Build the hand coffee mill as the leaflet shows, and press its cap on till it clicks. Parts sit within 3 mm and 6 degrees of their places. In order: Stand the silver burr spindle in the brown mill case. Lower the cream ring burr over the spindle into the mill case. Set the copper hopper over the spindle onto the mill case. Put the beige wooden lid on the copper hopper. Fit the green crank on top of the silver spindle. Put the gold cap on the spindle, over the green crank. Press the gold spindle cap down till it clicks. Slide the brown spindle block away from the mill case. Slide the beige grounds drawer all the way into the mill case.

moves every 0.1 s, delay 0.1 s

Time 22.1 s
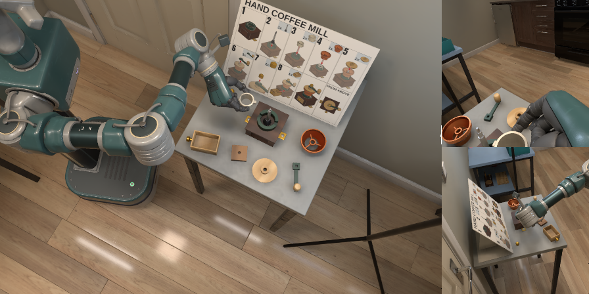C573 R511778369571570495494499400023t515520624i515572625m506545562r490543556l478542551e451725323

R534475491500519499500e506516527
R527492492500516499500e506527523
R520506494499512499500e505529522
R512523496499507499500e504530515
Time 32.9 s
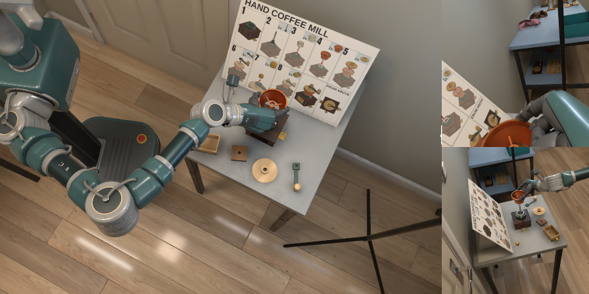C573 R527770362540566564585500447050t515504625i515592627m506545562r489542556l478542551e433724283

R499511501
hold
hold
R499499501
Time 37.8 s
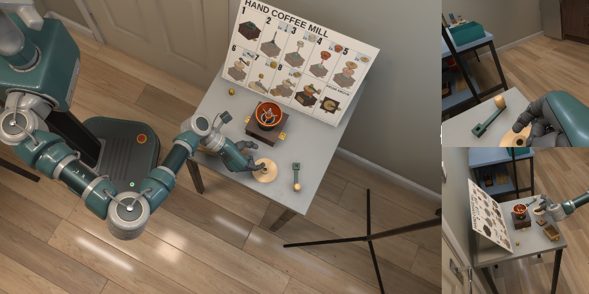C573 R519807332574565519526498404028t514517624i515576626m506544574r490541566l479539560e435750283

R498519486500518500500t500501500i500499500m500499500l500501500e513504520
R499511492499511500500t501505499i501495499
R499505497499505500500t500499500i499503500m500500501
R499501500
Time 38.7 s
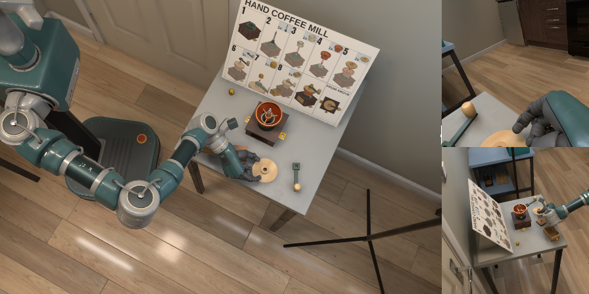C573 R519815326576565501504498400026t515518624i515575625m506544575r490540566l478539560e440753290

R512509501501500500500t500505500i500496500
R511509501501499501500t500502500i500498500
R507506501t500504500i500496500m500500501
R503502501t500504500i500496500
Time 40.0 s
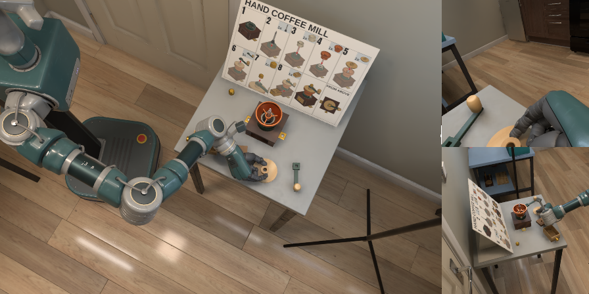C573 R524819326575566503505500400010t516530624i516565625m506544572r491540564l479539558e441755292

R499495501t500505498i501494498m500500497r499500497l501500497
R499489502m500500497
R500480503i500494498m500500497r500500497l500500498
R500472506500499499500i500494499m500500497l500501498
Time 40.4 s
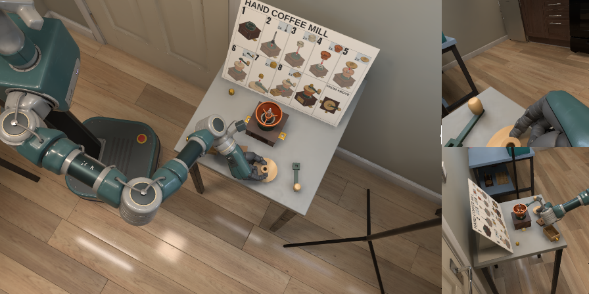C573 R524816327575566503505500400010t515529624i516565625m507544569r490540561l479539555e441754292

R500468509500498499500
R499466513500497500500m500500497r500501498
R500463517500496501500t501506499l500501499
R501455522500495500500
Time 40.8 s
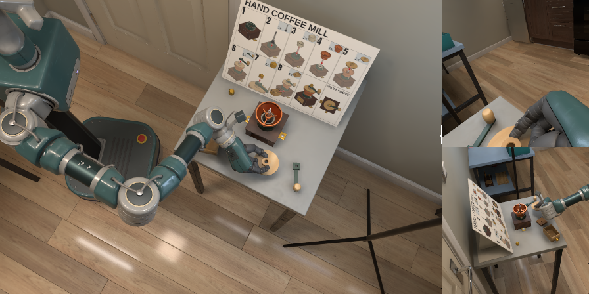C573 R524804330576565506508500400010t515529624i515565625m507544565r491541558l479540553e441748291

R501450528500494500500
R500448531500494500500t501507499i501493498m500501499r499501499l500501499
R501451535500493500500
R502454538500491500500
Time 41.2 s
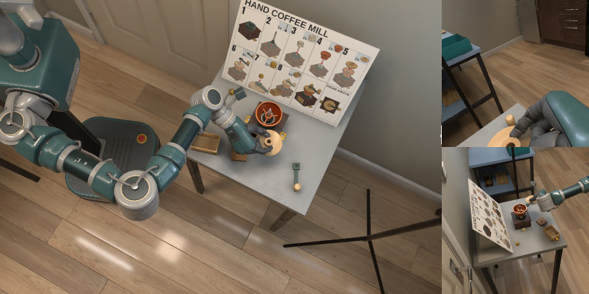C573 R525785341575566512515500401010t515529624i515565625m507544564r490542557l479541552e442739293

R502463540500491500500
R501474539500491500500
R501489534500492500500
R501500527500494499500
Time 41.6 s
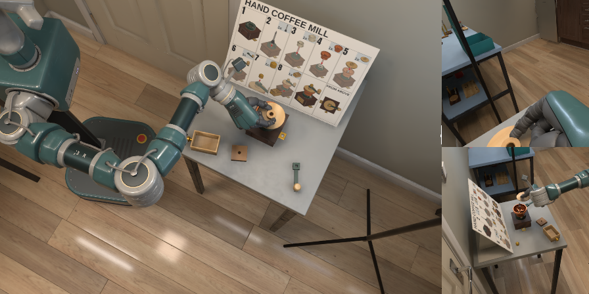C573 R526772357572566521527500404011t515529624i515565625m507545564r490542557l478542551e445731299

R500509518500496499500
R499514511
R499512504
hold
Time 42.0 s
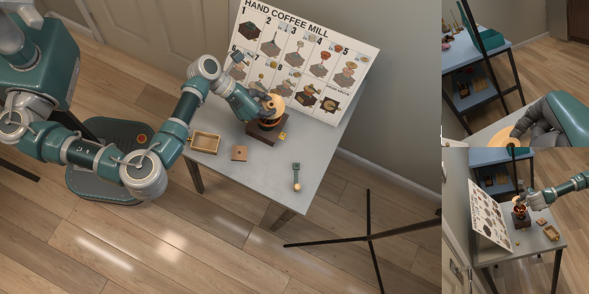C573 R526775363572565524532500405011t515529624i515565625m507545564r490542557l478542551e447733303

R499501501
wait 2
R500500501
R500501501
R499502501500500499500
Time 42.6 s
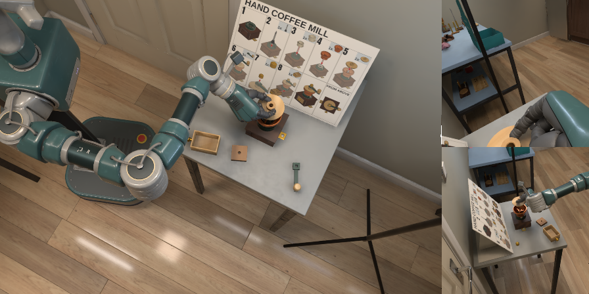C573 R526776363572565524532500405011t515529624i515565625m507545564r490542557l478542551e447734304

R499504501
R499505501
R499506501
R499506502
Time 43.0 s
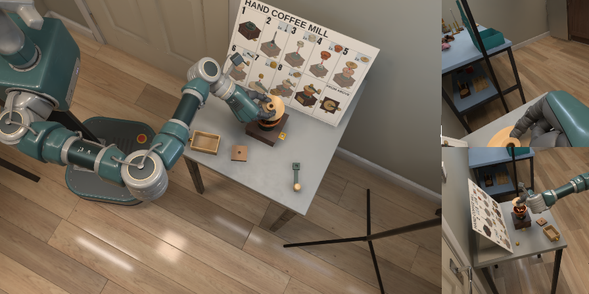C573 R526778363572565524532500405011t515529624i515565625m507545564r490542557l478542551e447735304

R499506501
R499505501
R499505501
R499505501
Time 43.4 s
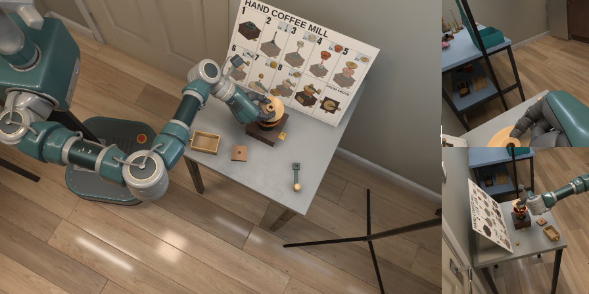C573 R526780363572565524532500405011t515529624i515565625m507545564r490542557l478542551e447736304

R499506501
R499506501
R499506501
R499506501t503507498r500501500
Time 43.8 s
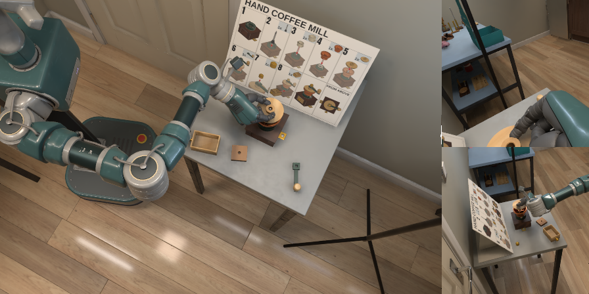C573 R526783363572565524532500405011t515529624i515565625m507545564r490542557l478542551e448737304

R499506501
R499506501
R499505501t500507499
R499505500
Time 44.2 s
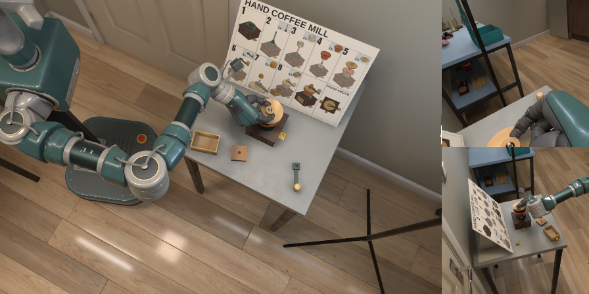C573 R526786363572565524532500405010t517529624i515565625m507545564r490543557l478542551e448739304

R499505501
R499506501
R498506502
R498505501
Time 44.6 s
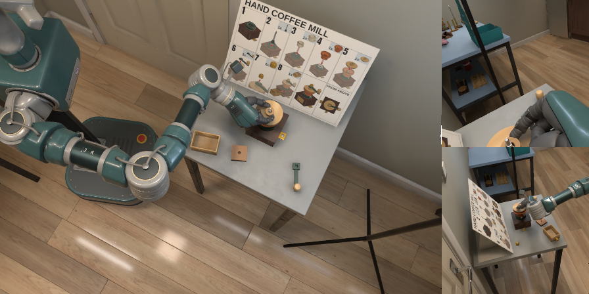C573 R526788363572565524532500405011t516529624i515565625m507545564r490543557l478542551e448740304

hold
R499500501
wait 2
R499499501t500504499i500496499
Rt500501500i500499500
Rt500499500i500501500
R499499501t500498500i500502500
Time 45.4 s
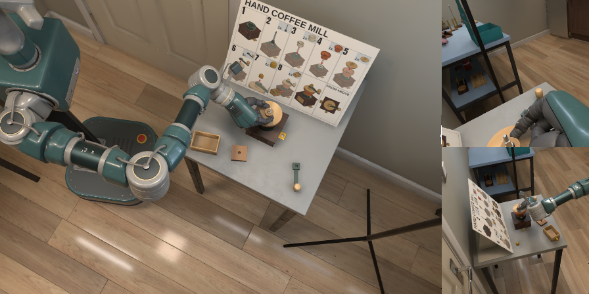C573 R526789363572565524532500405013t516528625i515566625m507545564r490543557l478542551e448741305

Rt500498500i500502500
Rt500497500i500503500
Rt500493500i500506500m500499504r500499502l500499502
Rm500499507r500497504l500499503
R498498501t499496500m500499507r500498506
R493493499m500500506r500499505l501499505
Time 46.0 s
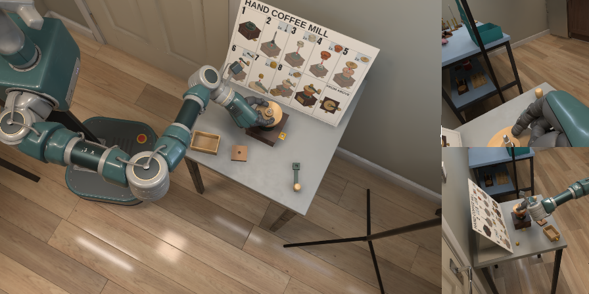C573 R526789363572565524532500405022t516521625i515572625m507544569r490540560l478541554e448741304

R487488496r500500504
R482484492m500500503l500499504
R483484488r500500502
R492489483500501500500
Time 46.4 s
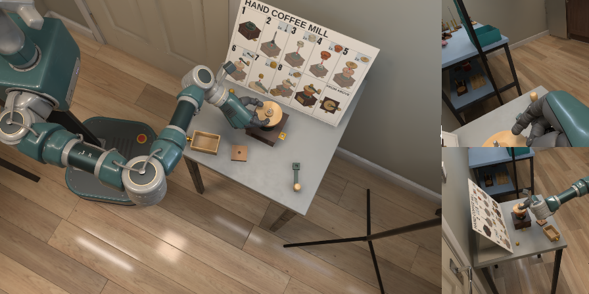C573 R521784361572565524532500405023t515520625i515573625m507543574r490540565l478539558e446738301

R503498478500502500500l501500501
R513506471500504500500
R518512464499504500500
R522518457499505500500
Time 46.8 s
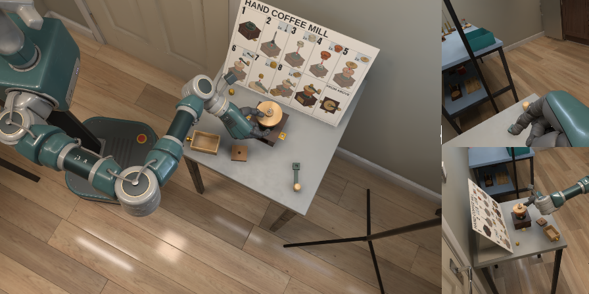C573 R523784350573565522528500404023t515520625i515573625m507543574r490540566l479539560e443737295

R523524453500505500500
R523529453500505500500
R523531454500505500500
R522533457499505500500
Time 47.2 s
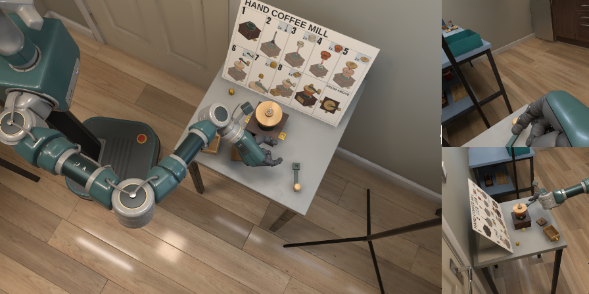C573 R532794332574565517522500403023t515520625i515573625m507543574r490540566l479539560e440742289

R520534459499505500500e499515500
R517531465500504500500
R514526472500504500500
R510520480
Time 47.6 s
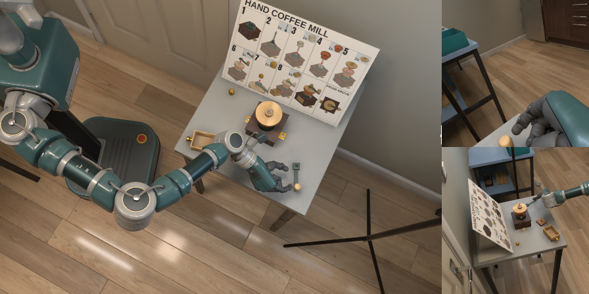C573 R541807315575565512516500401023t515520625i515573625m507543574r490540566l479539560e439748288

R506512488
R502505495
hold
hold
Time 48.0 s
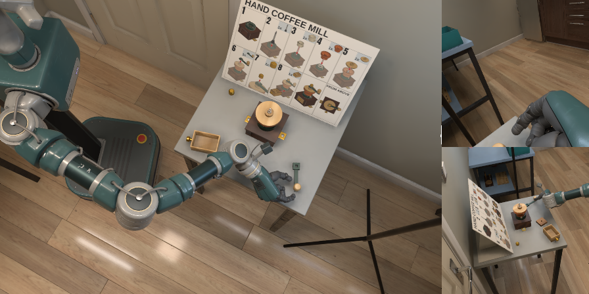C573 R543812311575565511515499401023t515520625i515573625m507543574r490540566l479539560e439751289

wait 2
R504503502
R509508503
R512511504
R511510503499500499500t500504500i500498500
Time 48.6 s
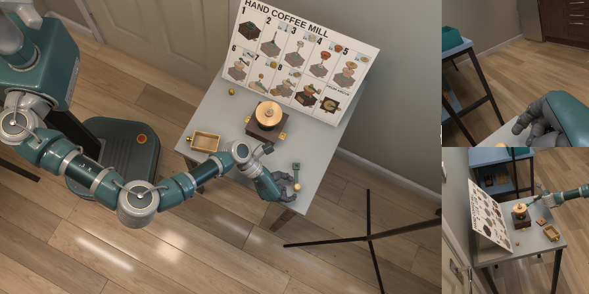C573 R545814311575565511515499401023t515520625i515573625m507543574r490540566l479539560e441754292

R507506502t500506500i500496500
R503502501t500506500i500496500
Rt500505500i500496500
Rt500505500i500496500
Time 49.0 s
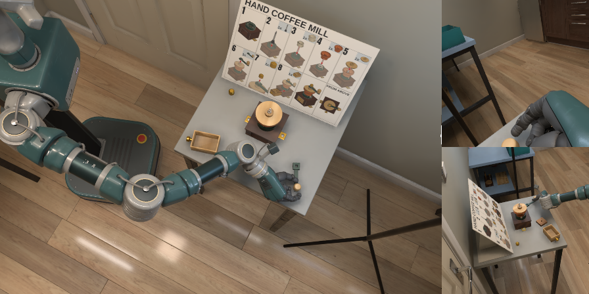C573 R548817311575565510515499401016t515525625i515570625m507543574r490540566l479539560e442755294

Rt500505500i500496500
Rt500505500i500495500
Rt500503500i500495500
Rt500505499i500496499
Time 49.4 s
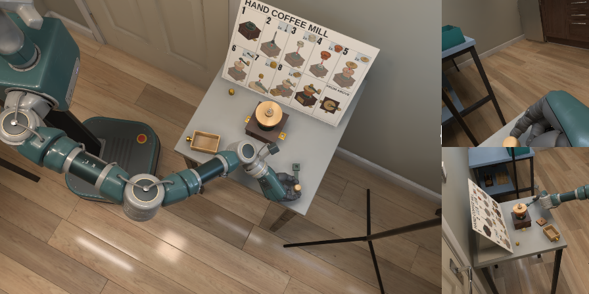C573 R548817311575565510515499401009t515530625i515566626m507543574r490540566l479539560e442755295

Rt501511496i502490497m500500497r500501498l500500498
Rt501518494i502485495r500500497
Ri502484495m500500497l501500497
R499495501t501517494i502483494m500500497r500500497
R499487502m500500497r500500497l501500498
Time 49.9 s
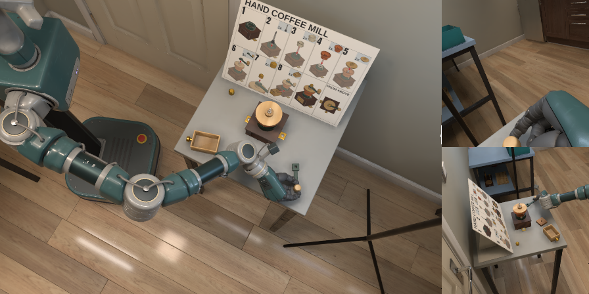C573 R548817311575565510515499401007t515532624i515565625m507543571r490540563l479539557e442755295

R499477504500498500500t502517495i503483495m500500497r500500497l500500498
R498470509500494500500i503484495m500500497r500500497l500500498
R497466514500488500500
R496464520500483500500m500500497r500501497l500501498
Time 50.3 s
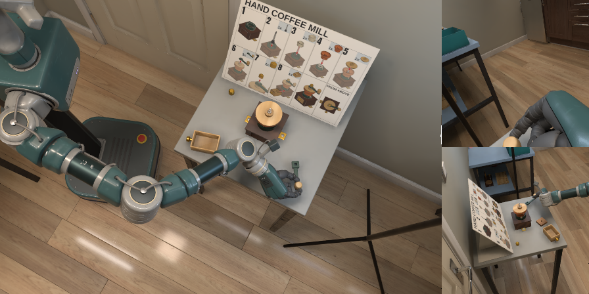C573 R548810313575565513518499402007t514532624i515565625m507544568r490540560l479539555e441751292

R496460526500479500500
R496456532500474500500m500500497l500501498
R496454535500471500500
R496455536500470500500t504517495m500501498r500501499l500501499
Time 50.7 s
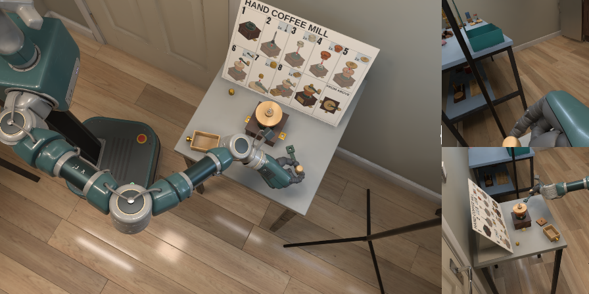C573 R547794323568565533544499410007t514532624i516565625m507544564r490541557l479541552e437742285

R496459537500469500500
R497464537500469501500
R497470535501471501500r499501499e500471507
R498476531501475500500e503478510
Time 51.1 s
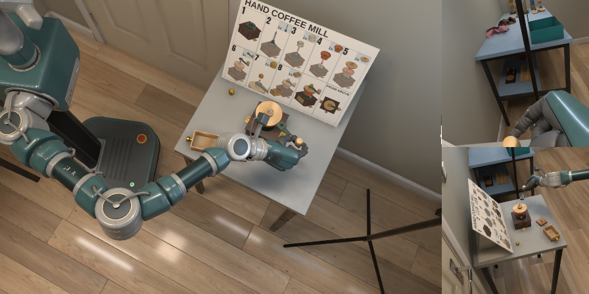C573 R545779338548566558577499436008t515532624i516565625m507545563r490542557l478541552e434732282

R498480528500478499500e505492509
R498487525500481500500e506505507
R498493521500483500500e507513506
R498504515500488500500e506517504
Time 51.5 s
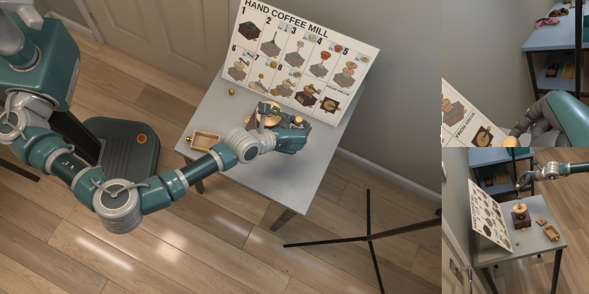C573 R544770350528565570593500463008t516532624i516565625m507545563r490542556l478542551e436727285

R498511509e504516502
R497511504500498500500e502512500
hold
hold
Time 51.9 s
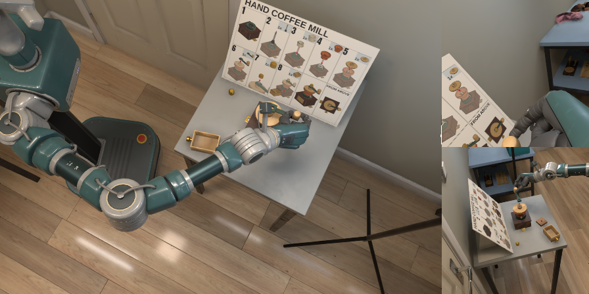C573 R544773354520565573596500474008t516532624i516565625m507545563r490542556l478542551e437731286

hold
hold
hold
R498501502501502500500
R496502503503504500500
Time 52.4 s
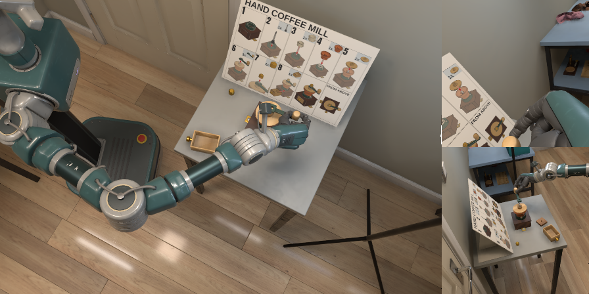C573 R543773354520565573597500474008t516532624i516565625m507545563r490542556l478542551e437732286

R496502503
hold
hold
hold
R498500502500500501500
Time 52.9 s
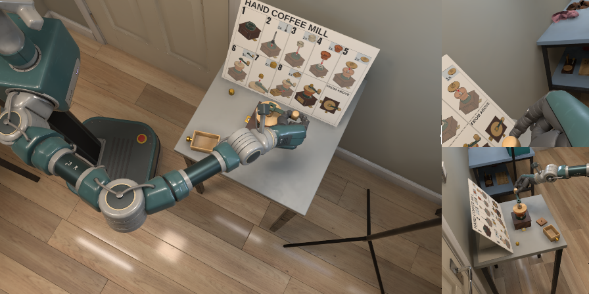C573 R543774354522563574596501471008t516532624i516565625m507545563r490542556l478542551e437730286

hold
R498501501
R498502501
R498503501
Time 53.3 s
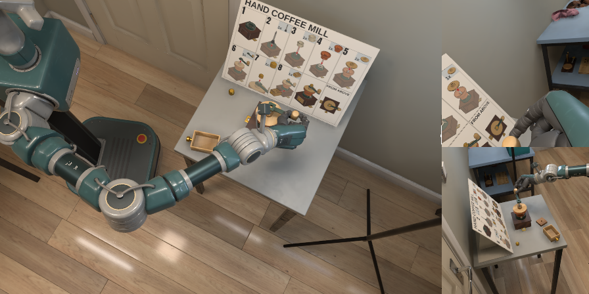C573 R543775355522563574596502471008t516532624i516565625m507545563r490542556l478542551e437730286

R498505502
R498506502
R499506502
R499505501
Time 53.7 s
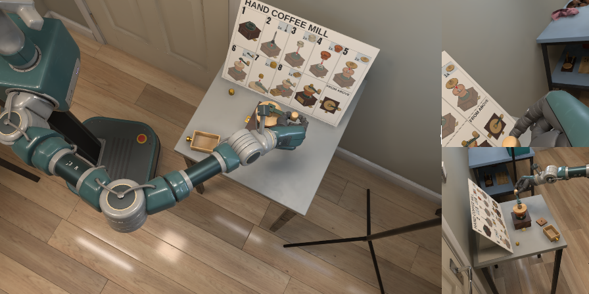C573 R543777354522563574596502471008t516532624i516565625m507545563r490542556l478542551e437731286

R498505501
R498506501
R498505501
R499503501
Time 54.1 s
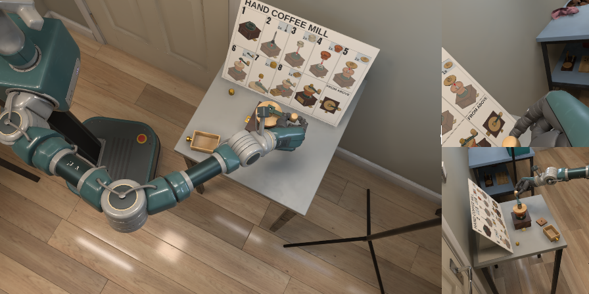C573 R543779354522563574596502471008t516532624i516565625m507545563r490542556l478542551e437732286

hold
hold
R498499502
R498501502499500500500
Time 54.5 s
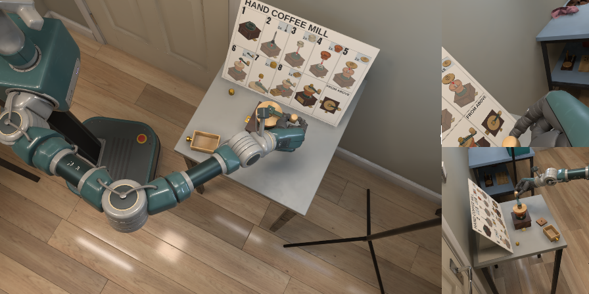C573 R543780354522563574596502471008t516532624i516565625m507545563r490542556l478542551e438733286

R497503502499501499500
R498505501500501501500
R499505500502501503500
R500505500503500506500e503508503
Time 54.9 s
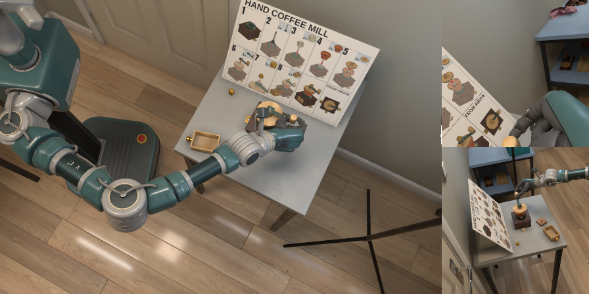C573 R543781354522564574595503470008t516532624i516565625m507545563r490542556l478542551e438732286

R500503501
hold
hold
hold
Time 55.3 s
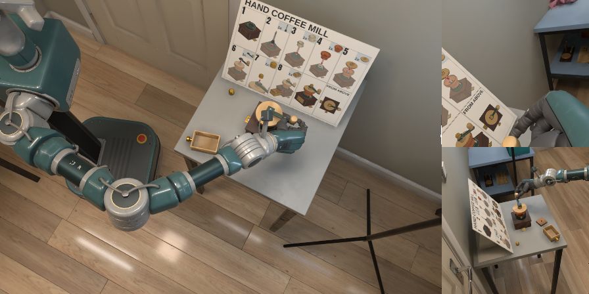C573 R543783354519563576595508470008t516532624i516565625m507545563r490542556l478542551e438734287

hold
Rt502513496i501487496r500501500
R498498501t500504499i500496499r500501500
Rt500499500i500501500r500499500
Rt500499500i501501500r500499500
